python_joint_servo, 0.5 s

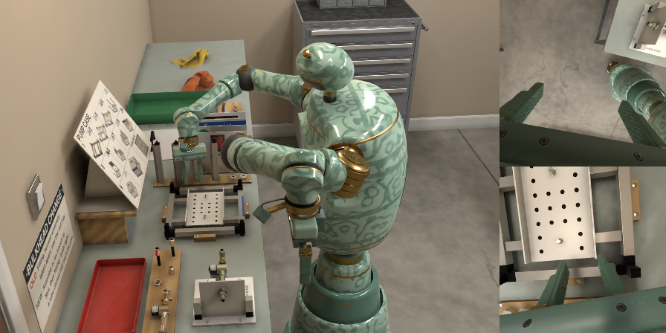R joints 95 50 -102 94 -100 79 -79, 502 -223 84, -5 30 -95, 99 12 -2, 42. L joints 121 11 63 99 13 135 10, 229 579 386, 0 0 -100, 0 -100 0, 110. Torso joints 313. Base. Camera 360 1513 1187, -3 -85 -52, -100 5 -3
right.servo_j([1.654, 0.866, -1.772, 1.638, -1.744, 1.374, -1.379])
right.gripper.move(0.042)
left.servo_j([2.113, 0.200, 1.105, 1.732, 0.224, 2.351, 0.172])
left.gripper.move(0.110)
torso.move(0.313)
base.move(0.000, 0.000, 0.000)

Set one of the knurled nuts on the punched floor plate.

right.servo_j([1.815, 1.002, -2.012, 2.123, -2.117, 1.467, -1.711])
left.servo_j([2.112, 0.199, 1.105, 1.733, 0.225, 2.350, 0.172])
